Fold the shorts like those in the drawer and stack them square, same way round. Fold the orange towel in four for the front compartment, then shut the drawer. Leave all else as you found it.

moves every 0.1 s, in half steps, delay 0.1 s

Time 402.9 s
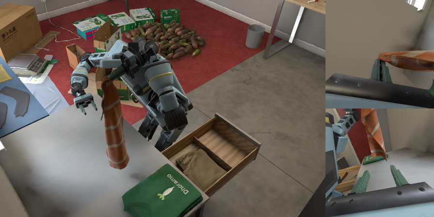C542 R402802567556510418418500443059e374792689 L449686493424525439519597516003e519719473

hold
hold
hold
hold
hold
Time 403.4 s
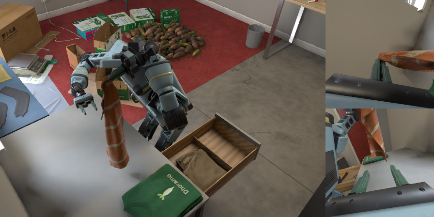C542 R402802567556510418418500443059e374792689 L449686493424525439519597516003e519719473

hold
hold
hold
hold
hold
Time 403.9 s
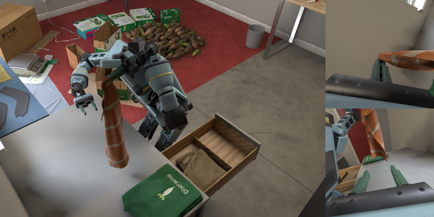C542 R402802567556510418418500443059e374792689 L449686493424525439519597516003e519719473

hold
hold
hold
hold
hold
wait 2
